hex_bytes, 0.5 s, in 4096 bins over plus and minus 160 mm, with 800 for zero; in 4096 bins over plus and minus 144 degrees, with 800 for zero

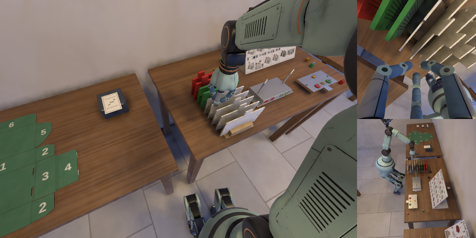R 158 449 394, 0 100 1, 60 0 -80, 21, tips 0 -18 147, 16 9 147, -16 9 147. Base. Head -10 56. Camera 611, 0 83 56, 100 0 0

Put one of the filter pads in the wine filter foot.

AB67657207FD7FE856D9C800800800800800800800800800800800800800800
